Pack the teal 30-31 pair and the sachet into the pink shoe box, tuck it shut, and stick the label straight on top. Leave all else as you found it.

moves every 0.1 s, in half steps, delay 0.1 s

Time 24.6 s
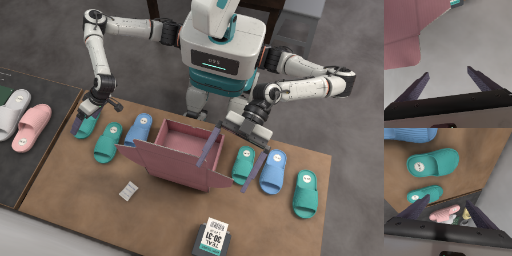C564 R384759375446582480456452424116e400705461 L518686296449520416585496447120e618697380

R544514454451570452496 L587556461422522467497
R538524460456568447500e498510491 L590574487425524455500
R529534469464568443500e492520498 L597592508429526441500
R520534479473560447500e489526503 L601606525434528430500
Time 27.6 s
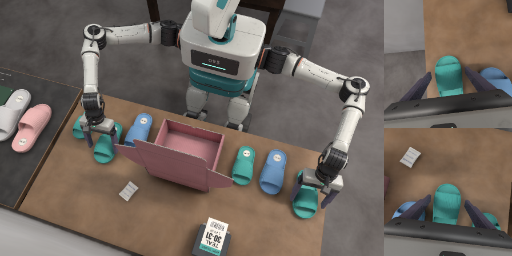C564 R397788361492594467403501525109e395720458 L606788303491594467403500525108e645726393

R502516501500500500460e501498498 L500516500500500500460
hold
R498500499500500500460 L500502500500500500460
R500500500500500500490 L500500500500500500490
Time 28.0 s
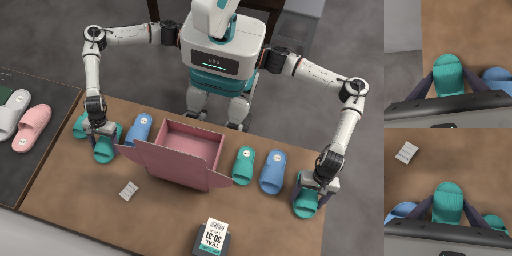C564 R397793361492594467403500525090e395721458 L606793303491594467403500525090e645727393

R500500500500500500490 L500500500500500500490
R500500500500500500490 L500500500500500500490
R500500500500500500490 L500500500500500500490
R500500500500500500476 L500500500500500500490
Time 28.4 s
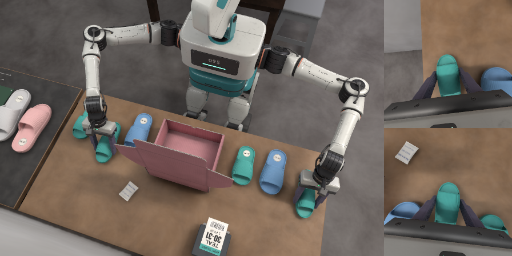C564 R397793361492594467403500525081e395721458 L606793303491594467403500525067e645727393

hold
hold
hold
hold
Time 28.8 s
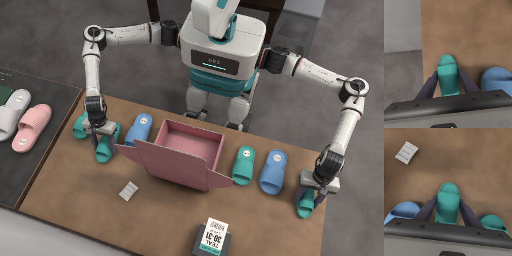C564 R397793361492594467403500525067e395721458 L606793303491594467403500525061e645727393

L500500500500500500495
hold
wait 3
L501500502
hold
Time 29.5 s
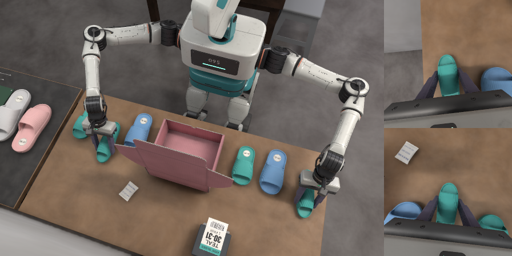C564 R397793361492594467403500525061e395721458 L606793303491594467403500525060e645727393

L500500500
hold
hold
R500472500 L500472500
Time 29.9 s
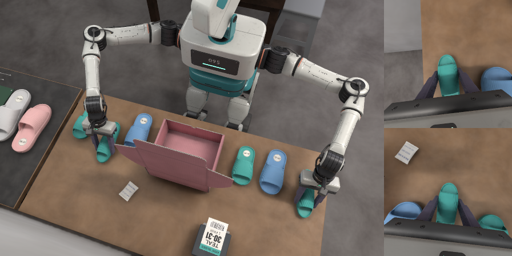C564 R397793361492594467403500525061e395721458 L607793303491594467403500525060e645727393

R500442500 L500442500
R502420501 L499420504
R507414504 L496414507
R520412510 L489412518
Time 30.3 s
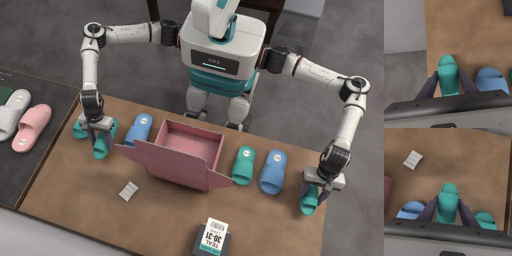C564 R397780361492594467403500525061e396718458 L606780304491594467403500525060e645725393

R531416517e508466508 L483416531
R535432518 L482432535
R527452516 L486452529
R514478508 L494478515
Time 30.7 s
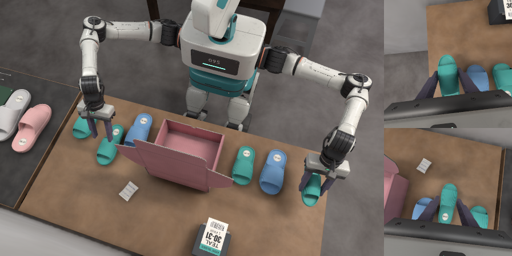C564 R403763365492594467403500525057e397711460 L603763310492594467403500525060e645722394

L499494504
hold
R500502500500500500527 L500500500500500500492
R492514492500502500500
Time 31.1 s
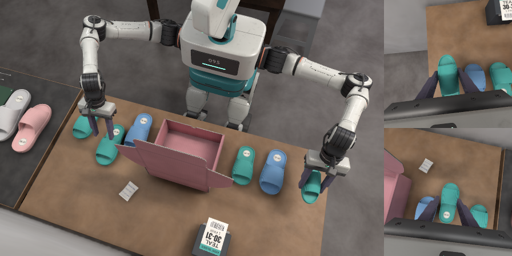C564 R404762365492594467403500525057e397710461 L603762311491594467403500525060e645722394

R483530479500506500540
R478540473500506500540 L500500500500500500504
R478538473500506500529 L500500500500500500504
R484524483
